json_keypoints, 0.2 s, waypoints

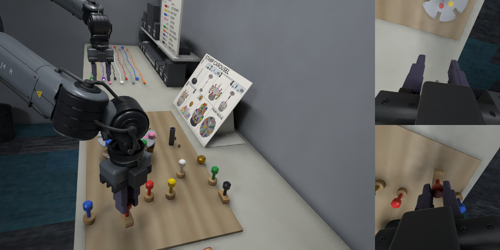R 246 -437 108, 1 0 -100, -78 -62 -1, 21. L 143 203 169, 0 0 -100, -98 -20 0, 42. Base. Camera 246 -852 537, 23 85 -48, 97 -20 11
{"right": {"points": [245.0, -437.2, 227.6, 261.7, -424.6, 107.7, 229.9, -449.8, 107.5]}, "left": {"points": [143.1, 203.5, 289.3, 112.6, 197.0, 169.3, 173.8, 209.2, 169.3]}, "base": [0.0, 0.0, 0.000]}

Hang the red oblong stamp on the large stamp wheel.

{"right": {"points": [237.8, -419.8, 255.2, 244.0, -411.8, 135.2, 231.0, -427.0, 135.2]}, "left": {"points": [143.3, 203.8, 289.4, 112.7, 197.3, 169.4, 173.9, 209.6, 169.4]}, "base": [-0.1, 0.0, 0.000]}
